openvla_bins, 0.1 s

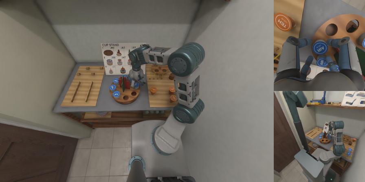R -4 -68 758, 0 54 84, -92 -34 22, 72, tips 0 -45 158, 43 0 158, 0 45 158, -44 0 158. Base. Camera 729, 0 -54 -84

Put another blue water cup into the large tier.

144 131 125 128 129 130 109 128 128 128 128 128 128 128 128 128 128 128 128 128 128 128
